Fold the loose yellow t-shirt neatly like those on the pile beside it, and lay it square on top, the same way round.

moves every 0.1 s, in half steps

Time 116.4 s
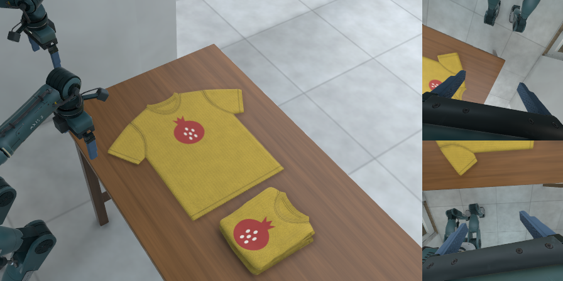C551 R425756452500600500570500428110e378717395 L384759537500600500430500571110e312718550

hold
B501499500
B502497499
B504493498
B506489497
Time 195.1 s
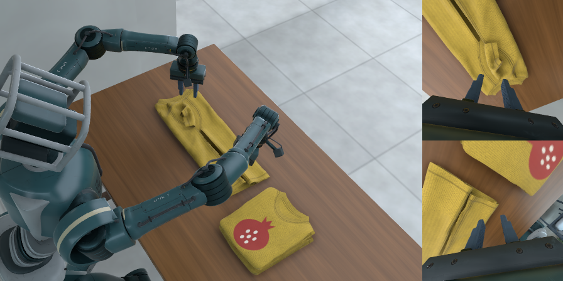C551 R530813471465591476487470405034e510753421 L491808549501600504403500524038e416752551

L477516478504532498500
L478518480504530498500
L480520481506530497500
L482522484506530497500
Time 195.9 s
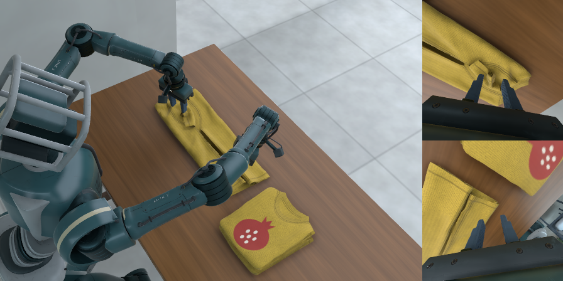C551 R530813471465591476487470405034e510753421 L483816541507599509423500563038e407755556

L488532489504528496500e485504508
L491534489504528496500e490514507
L491538489503526497500
L494536492503522497500
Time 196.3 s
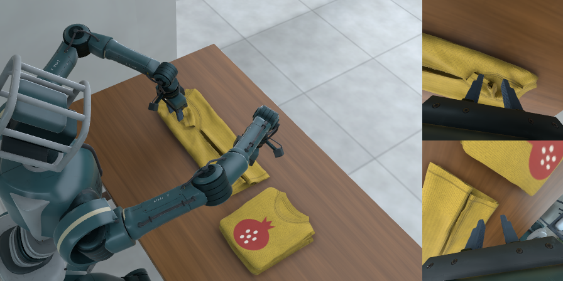C551 R530813471465591476487470405034e510753421 L481824538513599510437500578038e404757558

L497534497503516497500
L510526507
L522520515
L529512519
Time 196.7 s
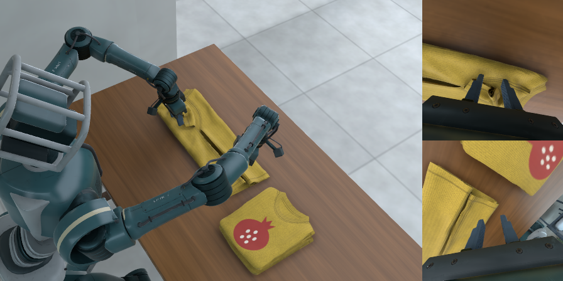C551 R530813471465591476487470405034e510753421 L482830540514598510443500582038e405761558

L530504520
L530500520
L530500520
L532500519
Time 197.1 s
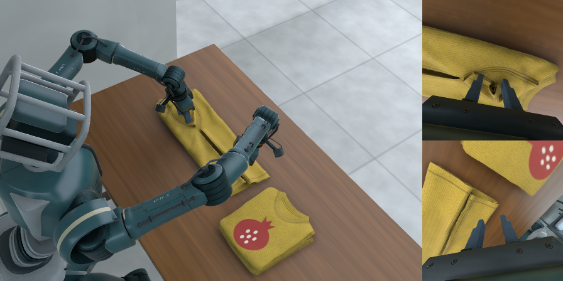C551 R530813471465591476487470405034e510753421 L488831543514598510443500582038e410762556

L533498520500500500500
L532500522
L532500522
L535500521
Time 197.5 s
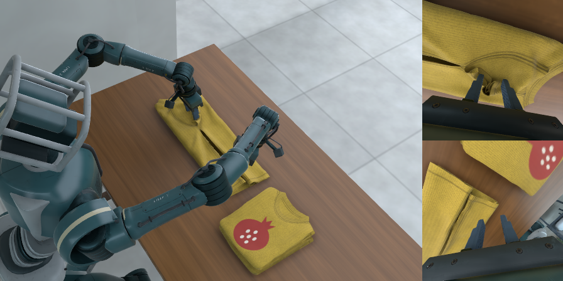C551 R530813471465591476487470405034e510753421 L495831548514599510443500582038e415764554

L538500524501500499500
L539500526503500497500
L539500526503500494500
L533500520
